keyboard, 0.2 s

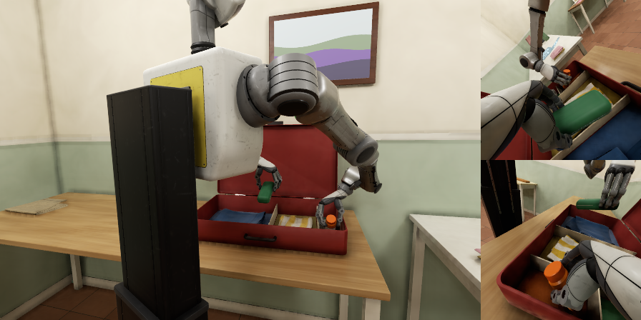R 367 424 1026, -6 94 -34, -96 3 26, 33, tips 14 24 134, 25 71 135, 7 74 135, -11 74 131. L 119 297 1155, 4 99 13, -95 0 32, 50, tips 13 -16 134, 25 -82 136, 7 -82 136, -11 -82 131. Base. Camera 509, 0 14 99, 100 2 0

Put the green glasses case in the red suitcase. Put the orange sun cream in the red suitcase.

R> d1 f5 w1 x15 L> x15
